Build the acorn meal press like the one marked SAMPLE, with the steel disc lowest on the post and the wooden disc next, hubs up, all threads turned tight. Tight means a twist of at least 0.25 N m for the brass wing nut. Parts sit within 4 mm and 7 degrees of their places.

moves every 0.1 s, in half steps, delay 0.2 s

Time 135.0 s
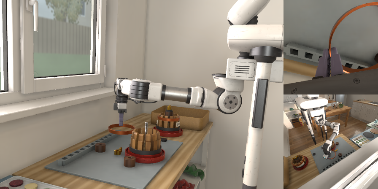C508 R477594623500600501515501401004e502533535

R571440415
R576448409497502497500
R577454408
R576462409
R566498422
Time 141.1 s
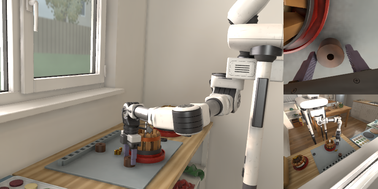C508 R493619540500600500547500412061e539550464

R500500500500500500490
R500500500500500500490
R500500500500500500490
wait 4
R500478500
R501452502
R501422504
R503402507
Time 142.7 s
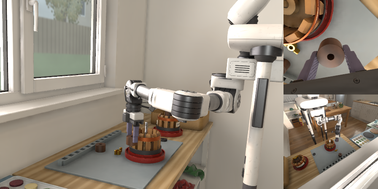C508 R496590545500600500547500412051e536535466

R537438571
R532454558
R522468539
R510484520
hold
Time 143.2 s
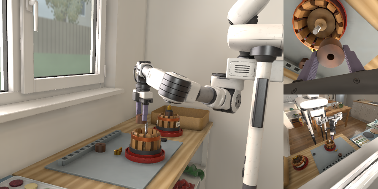C508 R504574561500600499547499412051e528526475

hold
R499500498
hold
hold
R510502513
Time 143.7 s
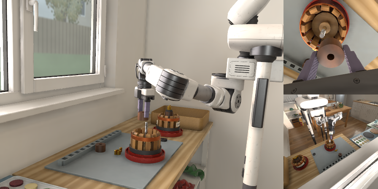C508 R506572563500600500547500412051e527524477

R520502529
R522502532499500503500
R518504529
R511514517
R504526505
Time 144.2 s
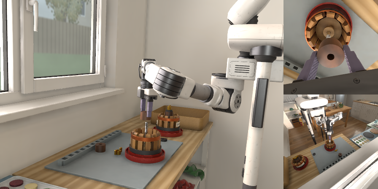C508 R510572569499600499547500412051e523522482

R500532500
R500534500
R500534500
R500534500
R500532500
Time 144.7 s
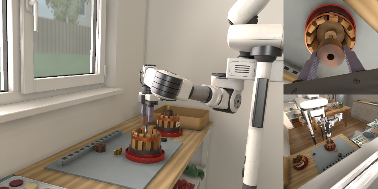C508 R510581570499600499547500412051e522526482

R500532500
R500532500
R500530500
R500518500
hold
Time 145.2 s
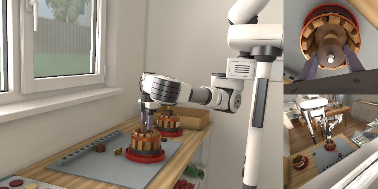C508 R510589570499600499547500412051e522530481

hold
hold
R499524498
R499548498
R500550500
R500536500
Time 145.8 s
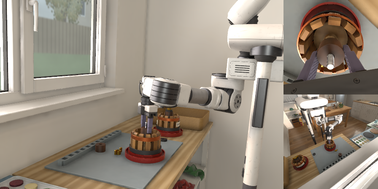C508 R510595570499600499547500412051e521533481

R502518499
hold
hold
hold
R500500500500500500512
hold
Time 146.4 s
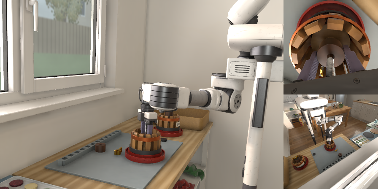C508 R510600570499600499547500412051e521535481

hold
hold
hold
hold
hold
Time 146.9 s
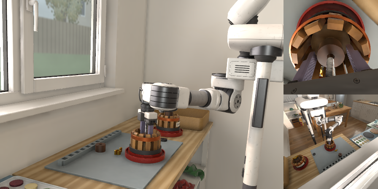C508 R510600570499600499547500412063e521535481

hold
R500474500
R498444501
R486414503500504500500
R468408506500512500504
R434456514500524500500
R401516521500536500507
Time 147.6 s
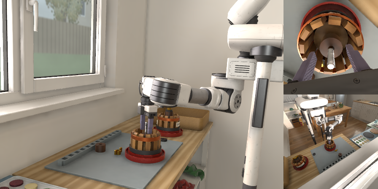C508 R508586570499600500545500411063e521528482

R385554525499540498500
R384562523500540500509
R386564522500542500500
R386564522501542502503
R389564523499540503500
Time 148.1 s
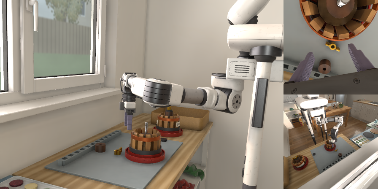C508 R482593576500600500514500401072e513536493

R396558520499536503500
R420546515501528502500
R444534510501520502500
R470518506
R491506504499504503500
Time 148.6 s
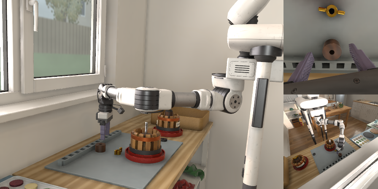C508 R457607581501600500483500401075e506543507

hold
hold
R499524498
R499548498500500500486
R500554500
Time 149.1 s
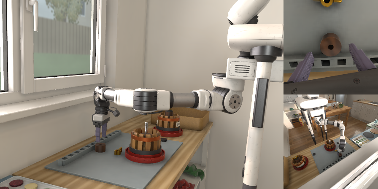C508 R455608581499600500480500402075e506544508

R501544502
R500526500
hold
hold
R500498500500500500460
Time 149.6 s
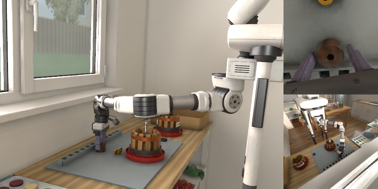C508 R454619581500600500480500402061e506549508

R500500500500500500460
R500500500500500500460
R500500500500500500490
R501500502500500500490
R501500502500500500490
R500500500
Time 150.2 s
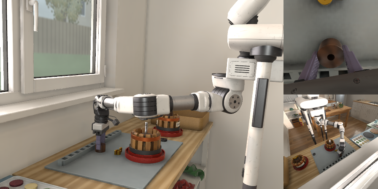C508 R454619581500600500480500402047e506549508

hold
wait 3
R504472500e503494492
R516444498
R546422490
R576414485
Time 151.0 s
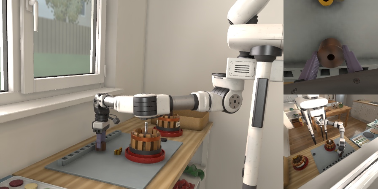C508 R456613581499600500480500402047e506547507

R595412479
R603416478
R604416480
R604416480499500496500
R602418480
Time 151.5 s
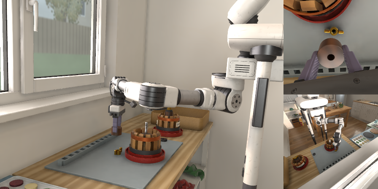C508 R480590576499600500480500402047e513534493

R598422480
R578438484
R554456489
R528478495
hold
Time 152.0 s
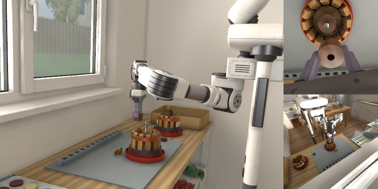C508 R502573572500600499480499402047e520525485

hold
R500500500
R504500499
R516500498
R530500494501500502500
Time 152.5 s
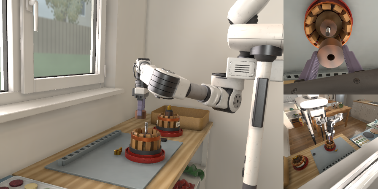C508 R503572571500600499480499402047e520524485

R534502493499500503500
R532504494
R518514497
R506526498
R502534499
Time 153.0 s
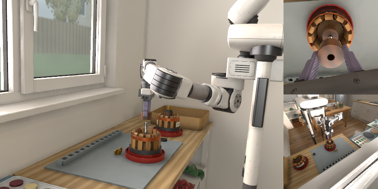C508 R510573570499600499480498402047e522524482

R500534500
R500532500
R500532500
R500534500
R500534500
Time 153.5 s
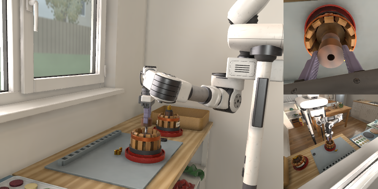C508 R511581570499600499480498402047e522527482

R500532500
R500528500
R500516500
R500506500
hold
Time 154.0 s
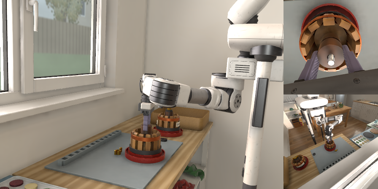C508 R511590570499600499480498402047e521532482

hold
R498504501
R498506501
R500506500501500502500
hold
hold
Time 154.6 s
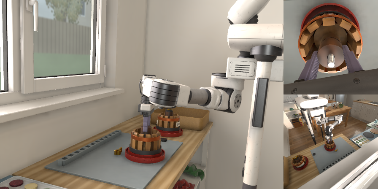C508 R510591570499600499480499402047e521533482

hold
R500500500500500500516
hold
hold
hold
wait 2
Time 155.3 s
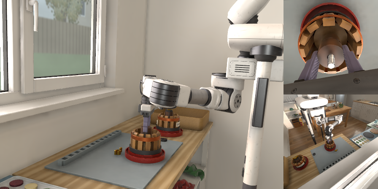C508 R510591570498600499480499402058e521533481

hold
hold
R500472500
R501440502
R507414517500502500500
R515414537499506498500
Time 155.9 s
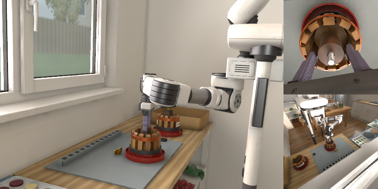C508 R510585570498600499480499402063e521529482

R528466569499510498500
R541528596499514498503
R546564609502516499500
R546570609502516499500
R545570607502516499500
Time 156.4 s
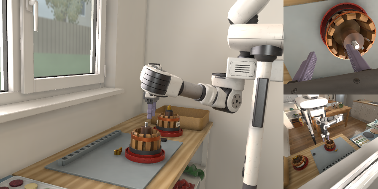C508 R518581590499600499470499405063e511525501

R545568607502518499500
R545570607502518499500
R545570607502516499500
R543568606502516499500
R540564600502514499500
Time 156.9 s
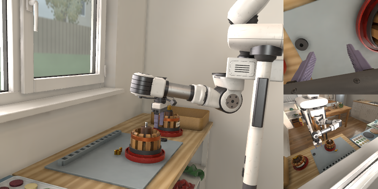C508 R530599618500600499456499410066e502533533

R532552580500512500500
R522536556502508499500
R511518528502504499500
hold
hold
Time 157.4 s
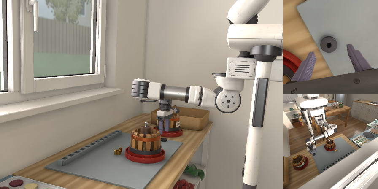C508 R537611636500600499448500415066e503539554

hold
R500524500
R500548500500500500487
R500554500
R498544501
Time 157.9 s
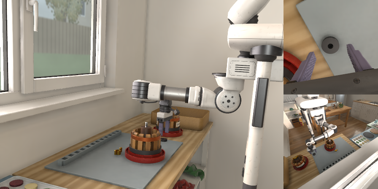C508 R538616636500600500448500415066e503542555

R500526500e500518500
Re501510502
R500500500
R500498500500500500460
R500500500500500500460
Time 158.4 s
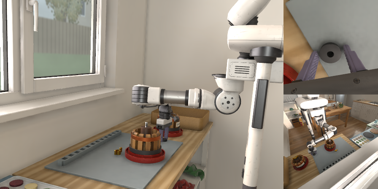C508 R537622636500600500448500415053e503546555

R500500500500500500460
hold
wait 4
R498474494
R491446484
R478428455
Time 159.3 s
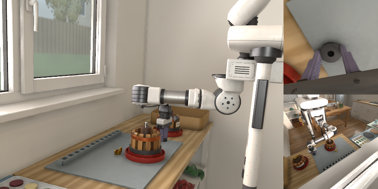C508 R537620636500600500448500415040e503545555

R465426424
R455426404
R450428397e505464377
R450432397e513470378
R452432396e524470383
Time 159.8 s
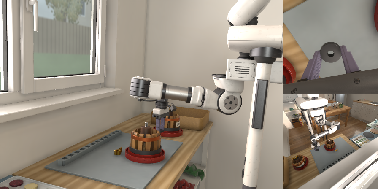C508 R528601616500600500448500415040e502534530

R452432396
R449432395
R450434397497500499500
R453436405
R463448424
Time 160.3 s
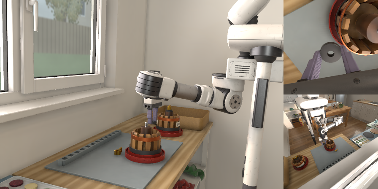C508 R515583589501600500448500415040e511527499

R474464446
R487482473
hold
R500500500
hold
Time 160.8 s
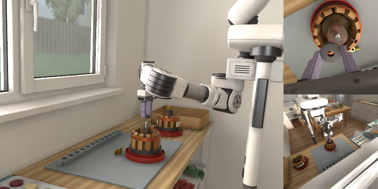C508 R510575577501600499448500415040e518525488

R499500498
R501500487
R502500473
R503502469
R504504473
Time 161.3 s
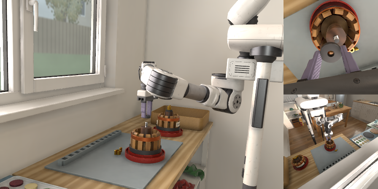C508 R510575574501600499448500415040e520525485

R502514484
R500524496498500501500
R500530500
R500532500
R500532500
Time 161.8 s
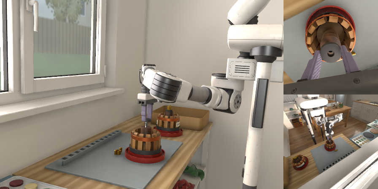C508 R510580570501600498448499415040e522528482

R500526500
R500516500
hold
hold
hold
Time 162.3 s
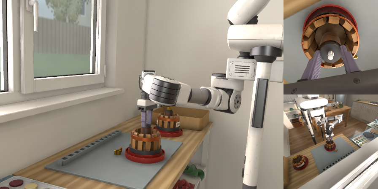C508 R510586570500600499448499415040e521530482

R500500500500500500515
hold
hold
hold
hold
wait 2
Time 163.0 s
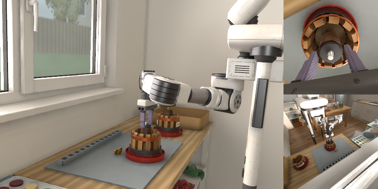C508 R510586570500600499448499415055e521530482

hold
R498476501500494500500
R494456500500484500503
R484464502501454502500
R473486502502426499505
R467498503502410499500
R465502503500404500503
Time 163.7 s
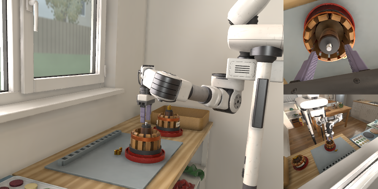C508 R507579570500600499477499403060e522525482

R467506505500404500500
R467506505503404501500
R465506503501404502500
R464504502500402500505
R467506503500402500500
